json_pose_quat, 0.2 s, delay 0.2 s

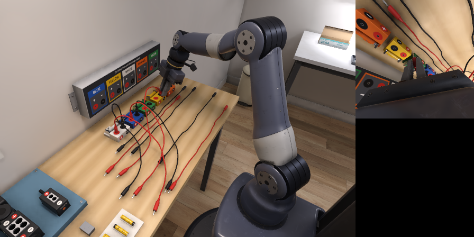R 570 -174 84, 22 25 -94, -91 40 -10, 10. Base. Camera 146 486 625, 35 -67 -66, -86 -51 7
{"arm": {"position": [0.570, -0.174, 0.084], "rotation": [0.164, -0.544, 0.822, 0.045], "gripper": 0.010}, "base": [0.000, 0.000, 0.000]}

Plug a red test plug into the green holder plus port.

{"arm": {"position": [0.590, -0.131, 0.088], "rotation": [0.274, -0.478, 0.824, 0.133], "gripper": 0.000}}
